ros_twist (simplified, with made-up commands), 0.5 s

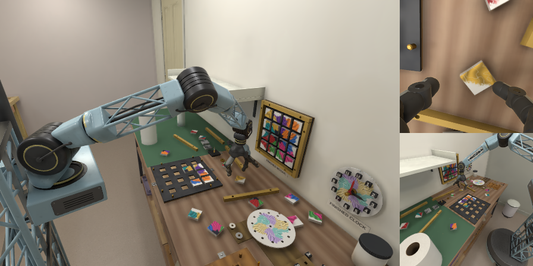R 857 -60 1046, -1 1 -100, 99 -10 -1, 78, tips 0 -52 176, 30 125 157, 0 49 178, -30 124 157. Base. Camera 120 -751 1734, 52 75 -42, 83 -56 1

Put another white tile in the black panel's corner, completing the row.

twist: {linear: {x: 0.037, y: -0.022, z: -0.028}, angular: {x: 0.00, y: 0.01, z: -0.19}}
gripper: {position: 0.079}
thumb: {thumb_x: 0.000, thumb_y: 0.000, thumb_z: 0.000}
index: {index_x: 0.000, index_y: 0.000, index_z: 0.000}
middle: {middle_x: 0.000, middle_y: 0.000, middle_z: 0.000}
ring: {ring_x: 0.000, ring_y: 0.000, ring_z: 0.000}
cmd_vel: {linear: {x: 0.000, y: 0.000}, angular: {z: 0.000}}
